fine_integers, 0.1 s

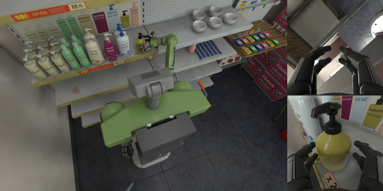R 637 -158 1091, 55 76 -35, 81 -59 0, 100, tips 18 -58 147, 18 58 147, -18 58 147, -18 -58 147. L -67 234 452, -97 14 -19, 4 -71 -71, 20, tips 18 18 146, 18 -18 147, -18 -18 147, -18 18 147. Base. Camera -208 134 1863, 44 -16 -88, -35 -94 0
63700,-15820,109142,-19823,-10125,-13815,10010,1799,-5798,14672,1842,5811,14706,-1842,5817,14676,-1842,-5814,14714,-6677,23418,45214,-19450,-6676,15118,1957,1842,1767,14629,1842,-1790,14668,-1842,-1794,14653,-1842,1766,14653,0,0,0

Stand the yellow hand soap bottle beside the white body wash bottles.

63516,-15705,109159,-20747,-7974,-15620,10062,1803,-5816,14669,1842,5845,14701,-1842,5852,14671,-1842,-5834,14707,-6684,23427,45211,-19458,-6673,15120,1924,1842,1762,14626,1842,-1736,14625,-1842,-1827,14664,-1842,1757,14625,-14,0,-2
